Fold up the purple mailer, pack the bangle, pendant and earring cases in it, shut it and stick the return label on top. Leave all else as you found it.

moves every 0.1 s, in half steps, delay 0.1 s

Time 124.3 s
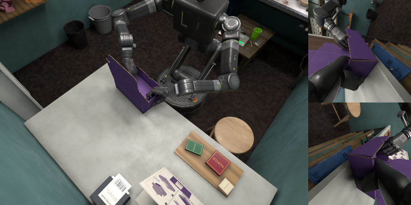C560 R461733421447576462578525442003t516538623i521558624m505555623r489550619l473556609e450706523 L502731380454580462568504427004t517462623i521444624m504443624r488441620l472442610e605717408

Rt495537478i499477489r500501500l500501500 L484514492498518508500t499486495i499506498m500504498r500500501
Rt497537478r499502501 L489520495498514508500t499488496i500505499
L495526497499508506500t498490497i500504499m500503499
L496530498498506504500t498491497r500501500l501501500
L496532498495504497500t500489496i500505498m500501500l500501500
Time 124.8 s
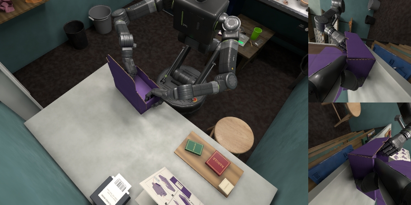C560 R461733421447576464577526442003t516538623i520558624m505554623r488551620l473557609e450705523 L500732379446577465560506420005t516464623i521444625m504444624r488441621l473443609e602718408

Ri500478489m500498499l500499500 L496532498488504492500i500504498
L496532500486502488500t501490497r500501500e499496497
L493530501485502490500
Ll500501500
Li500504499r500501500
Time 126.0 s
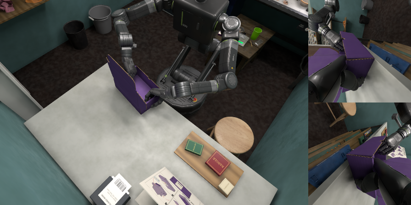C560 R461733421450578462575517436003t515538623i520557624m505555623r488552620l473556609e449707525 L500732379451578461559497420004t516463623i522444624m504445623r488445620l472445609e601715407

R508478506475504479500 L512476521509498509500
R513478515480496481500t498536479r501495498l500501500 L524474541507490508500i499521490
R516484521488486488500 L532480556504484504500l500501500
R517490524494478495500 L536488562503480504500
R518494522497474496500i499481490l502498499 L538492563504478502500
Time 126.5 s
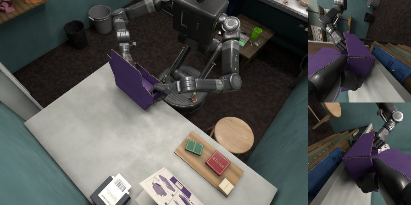C560 R462728423460578451575497434003t512538623i521556624m505556623r488555621l473557609e448711533 L505728385451577460566502425003t516463623i522445624m504445624r488445620l473445609e608717407

R518494522499474497500t501537479l500498499 L538494563504478502500
R514494516499480497500l501499499 L526496546504486502500
L512498526
hold
Ri498480490r501492496l501500500
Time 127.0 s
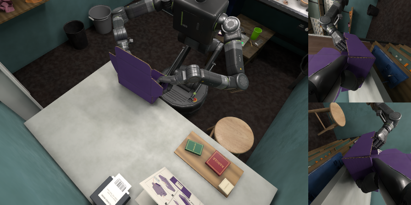C560 R464728427467577446583497445003t512538623i522556624m505556623r488555621l474557608e447711537 L512727395456577454574503433003t516463623i522445625m504445624r488445620l473445609e619720408

hold
Rt502537479l500501500 B502501500
Ri499481491r501493497l499501500 L499498506i498520490r500502499 B509503498
B521506494
B534510491
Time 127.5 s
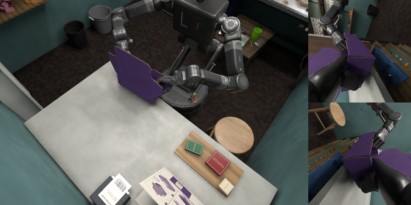C560 R462727424467577446583497444003t512538623i520556624m505557623r488556621l474558609e446711534 L510727392455577454574503433003t516463623i519445624m504445624r488445620l473445609e616720404

B544513489
B551516488
B554516487
Rt503537479i500482491l499500500 B553516487
B549515487
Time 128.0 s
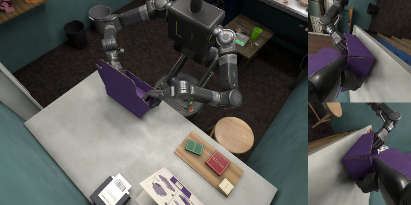C560 R446728402464577448580497441003t512538623i520556624m505557624r488556621l473558609e436711514 L493728368454577457571503429003t515463623i518445624m504445624r488445620l472445609e601720376

B542513489
B533510492
B521506495
Rt504537479m500495498r501492496l500499500 B509503498
hold
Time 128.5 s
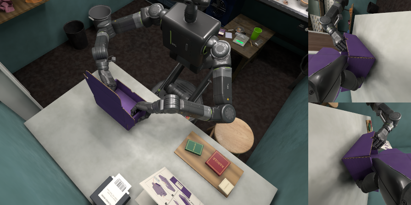C560 R438728391463578449579497439003t512538623i519556624m505557624r488556621l472558609e430711503 L483728355452577458569503427003t515463623i518445624m504445624r488445620l472445609e591720360

hold
hold
hold
hold
Rt505537479r501493497
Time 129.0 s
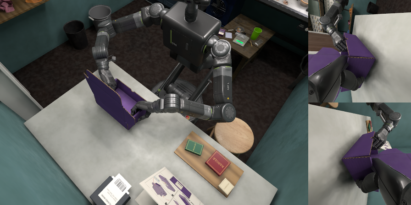C560 R438728391463577449579497439003t512538623i519556624m505557624r488556621l472557609e430711503 L483728356452577458569503428003t515463623i518445624m504445624r488445620l472445609e591720361

hold
Lt505463479r500501500l499502500
hold
hold
R508508502 L496506507i501520490m501509495r500502499l500500499
R510516503t506537479 L497514510504500502500
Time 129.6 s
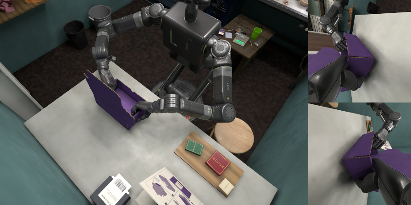C560 R438728391463577449579497439003t512538623i519556624m505557624r488556621l472557609e430711503 L483728356452577458569503428003t515463623i519445624m503445624r488445621l471446609e591720361

R512522504499498497500 L497520510
R512520504 L497520510t504463479i498518491l500502500
L496514509
R511504501
Rt506537479i500483492l500499500 L498502508504502500500
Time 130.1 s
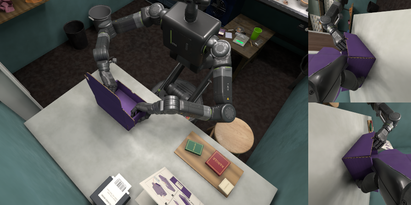C560 R438732392463578449579497438003t513537623i519556624m505556624r488556621l472557609e431713504 L483731356452577458569504428003t516463623i523445624m504445624r488445620l472445609e592722362

L498502508
Ri501484493
Rt507538479i503486494 L496502507502500501500
Lr500502500l501501499
Ri502485493
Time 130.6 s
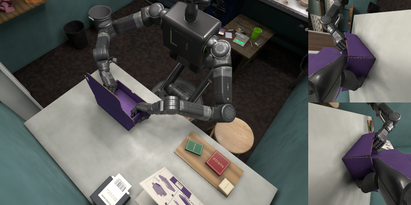C560 R438732393464578449579497438003t513537623i518556624m505556624r488556621l472557609e431713504 L483731356452578459569504428003t516463623i523445624m504445624r488445621l472445609e592722362

R510500498t503521492i501492497m500497499r500496498 Lt501479492i498509496m501505498r500501500l501501500
R510498498t499500500i499500500m499500500r499500500 L498498508t499500500i500501500m500501500r500500499l499500500
Rt499499500i498501500m500501500r500501500l500501500 Lt500501500i500499500m500499500r500499499l499499500
R507498499t500500499i499502500m500502500r500502500l500502500 Lt500501500i500498500m499498500r500498500l499498500
R504498500498498499500t500501499i499503500m501503500r501503500l500503500 L498498504t500500499i500497500m500497500r500497500l500497500
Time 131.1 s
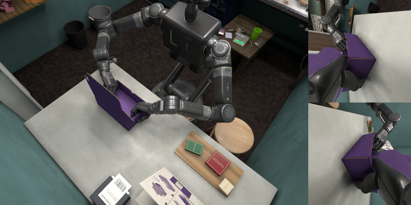C560 R439732392464578448579496439009t513532624i518557624m505557624r488556621l473558609e431713504 L483731357452578459569505428009t516468624i523444625m504444624r488444620l472444609e592722362

Rt500501499i500503500m500504500r500504500l500504500 Lt500500499i501497500m500497500r500496500l500497500
Rt500493500i500509501m500509501r500510501l499511500 Lt500506499i500491500m500491500r500491501l499490500
Rt501493500l500510500 Lt499507500i499491501m500491501r500491501l499488500
Rt502493500i501506501m499505501r500507501 L501498503t499506501i498493501m500493501r500493501l500491500
Rt501498500i501503500m499502500l500503500 Lt499502501m500497501l501495500
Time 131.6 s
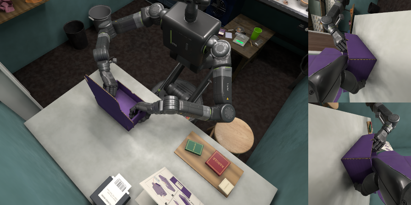C560 R439732392465578448579495439026t514525624i518566625m505567625r488567622l473569609e431713504 L482731357452578460569505428026t516475624i523434625m504434625r488433621l471431609e592722362

R504492506t501499500i503504500m499503500r500503500l500503500 L500490500504500497500t499502501i499497500m500497501r500497500l501496500
R515472519 L496468498513500487500t500501500i499497500
R525450530503498499500t500498501i502504501m500504501r500504500l500504500 L493446496524498478500t500502500i499496500m500496500r500496500l500497500
R529438537504498496500 L496432500529498474500t500502500
R526434533508498493500t500496500i500503500m500504500r500504500l500503500 L504428506529498472500t500503500i500497500m500497500r500497500l500498500
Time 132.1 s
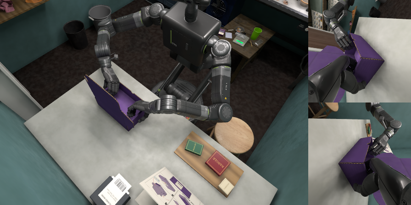C560 R443726396466579448580496440032t515523624i521571626m504571625r488571622l473573609e430711506 L482725357460586468570506429032t515477624i521429626m504430625r488429622l472427609e586718360

R523432529512500490500 L511426514529500472500m500497500r500498500l500498500
R520432528513502487500i500502500m500502500l500502500 L524430514531496473500t500503500i500497500m500497500r500497500l500497500
R510440529512510481500t500498500i500502500m500502500r500501500l500502500 L544444497526486479500t500504500i500496500m500496500r500496500l500495500
R497454532509518478500t500498500i500503500m500502500r500502500l500503500 L563460476521474486500i500497500l500497500
R488468534508522475500i500502500 L576474459514464489500t500506500i500495500m500495500r500495500l500495500
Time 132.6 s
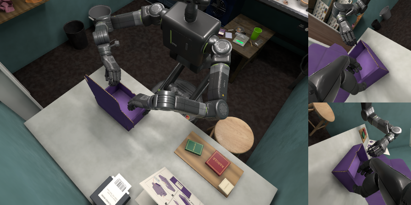C560 R446710404474587458575491435040t515519624i521575625m504575625r488575622l473577609e428703507 L490710358481598490577508437043t515482624i521424626m504424625r488424622l472421609e579705357

R483476534505524476500t500498500i500502500m500502500r500502500 L579484452511460492500t500503500i500498500m500497500r500497500l500498500
R479482534505526476500 L581490449509460495500t500506500i500494500m500494500r500494500l500494500
R479482534505528476500t500498500i500502500m500502500r500502500l500502500 L579490448509462495500t500502500i500497500m500498500r500498500l500498500
R479482534505528476500 L579490448509462495500t500507500i500493500m500493500r500493500l500493500e576488500
R480482535505526476500t500498500i500502500m500502500r500502500l500502500e501486534 L579488448507460495500t500503500i500498500m500498500r500498500l500498500
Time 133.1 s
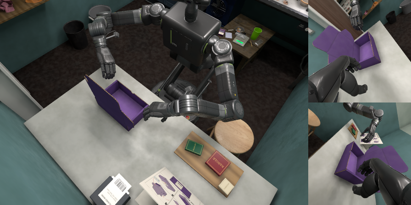C560 R442706413485593467556480420045t515517624i521577625m504577625r488578622l473580609e428701515 L509707346488599494594509467056t515488624i521418626m504418625r488417622l472415610e598704356

R480482535505526476500i500501500e501484534 L582488447507460495500t500507500i500493500m500493500r500493500l500495499
R479480534504526478500t500498500i500501500r500502500l500501500 L581488449507460495500t500503500i500498500m500498500r500498500l500499500
R480484532504526478500i500501500 L581492449509460495500t500507500i500493500m500493500r500493500l500496499
R480484530505524480500t500498500i500502500m500501500l500502500 L580492446507460495500t500503500i500497500m500497500r500497500l500497499
R484486528505522480500i500501500 L582492447507460495500t500508500i500492500m500492500r500492500l500493497
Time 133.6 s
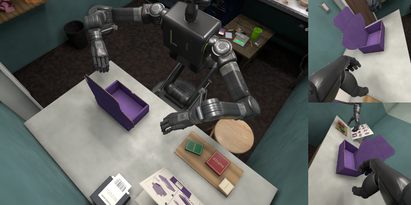C560 R437702421497596473533475409049t515514624i521579625m504579625r488580622l473581609e428698523 L530705333494600497600506501072t515496624i521410626m504410626r487409622l473410609e615700359

R485486526504518482500i500501500m500501500r500501500 L584492448506460496500t500504500i500497500m500497500r500497500l500495498
R487488522503516486500 L585494446506460496500t500508500i500493500m500492500r500493500l499493497
R489492517503512490500 L587496445504460497500t500504500i500496500m500496500r500496500
R495494511501508494500 L590498444502458496500t501507500i500493500m500493500r500493500l499493497
R497496505 L590498444499458497500t501504500
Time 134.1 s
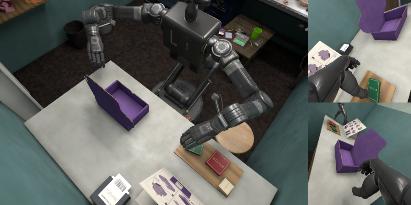C560 R434700425504597475519475405051t514514624i521580625m504580625r488581622l473583609e429697527 L551704319497600500594503535090t515506624i521401626m503401626r487401622l472403606e629697364

L589500446499460497500t500505499i500495499m501494500r500494500l500493497
R501498503500500500500 L590502444499460497500
L592506445501460498500t500505498i500495498m500494499r500494499l500495497
L583520450501462498500t500503499i500498499m500497499r500497499l499497498
L563552462499472497500t500504498i500496498m500496498r500496499l499496498
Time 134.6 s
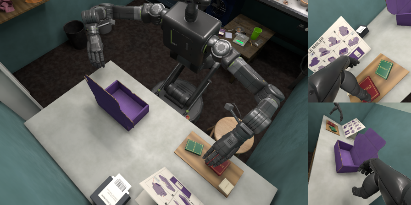C560 R434700425505597475518475405051t514514624i521580625m504580625r488581622l473583609e429697528 L573706306498600500577501564096t515512623i521396625m504393625r487393621l472396603e640692370

L537572478499484497500i500496498m500498499r500498499l499496497
L516550495498494499500
L504518500t500501500
hold
L498498504500500500500
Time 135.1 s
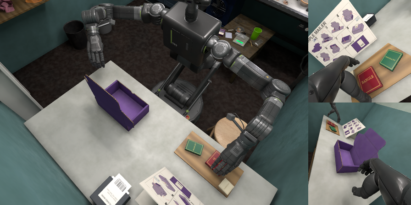C560 R434700425505597475518475405051t514514624i521580625m504580625r488581622l473583609e429697528 L578716302499600500572501570096t515515622i521396625m504391624r487391620l472395602e645690374

hold
hold
R500498504
R499498506 L498496504
R498498508
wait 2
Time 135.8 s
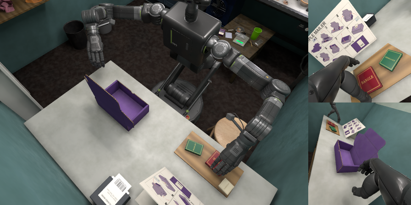C560 R434700426505597475518475405051t514514624i521580625m504580625r488581622l473583609e429697528 L577716303499600500572501570096t515515622i521396625m504391624r487391620l472395602e645690374

R501498503
hold
L499512502
L500544500
L502570501501500498500
L502574501
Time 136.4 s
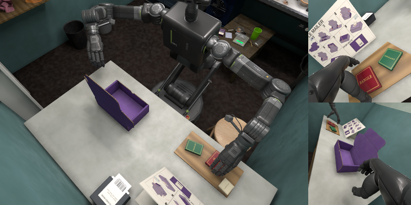C560 R434700426505597475518475405051t514514624i521580625m504580625r488581622l473583609e429697528 L577722302499600500572501570096t515515622i521396625m504391624r487391620l472395602e646690375

L502556501
L501528503
L501506503
hold
hold
Lt500494502i500505500m500505501r500505501l500505503
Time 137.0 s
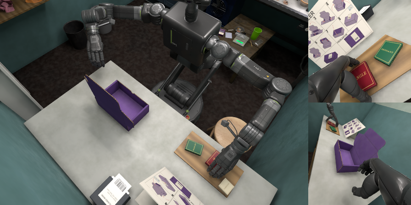C560 R434700426505597475518475405051t514514624i521580625m504580625r488581622l473583609e429697528 L578731302500600500572500570096t515515622i521396625m504391624r487391620l472395602e647690376

Lt500489502i500510500m500511501r500511501l500509505
Lt500488502i500512500m500511501r500511501l500510505
Lt500492501i500505500m500511501r500511500l500504502
Li500503500m500506500r500506500l500504502
Lt500499500i500502500m500505500r500505500
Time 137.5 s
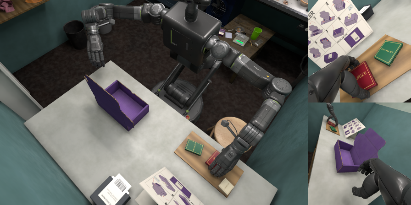C560 R434700426505597475518475405051t514514624i521580625m504580625r488581622l473583609e429697528 L578732302500600500572500570083t515504624i521406625m504406625r487405621l472405607e647690376

Lt500491501i500505501m500501500r500506500l500505502
Lt500472501i500514501m500504500
Lt501455497i499522500m500509500r500505501
Lt501455495i499523499m500510499r501506501
L499494502t501458495i499524499m500511499
